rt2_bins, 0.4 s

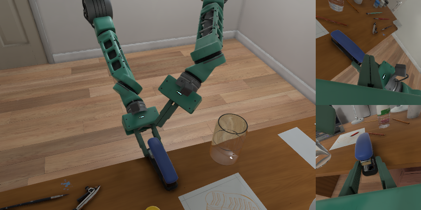R 532 -178 727, 94 11 -33, 12 -99 -1, 38. L 515 -170 817, 33 -72 -61, -77 -58 27, 0. Base. Camera 971 -309 1313, -72 23 -66, 29 96 1

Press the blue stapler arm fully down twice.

0 128 128 128 128 128 128 116 111 164 148 128 128 128 255 128 128 128
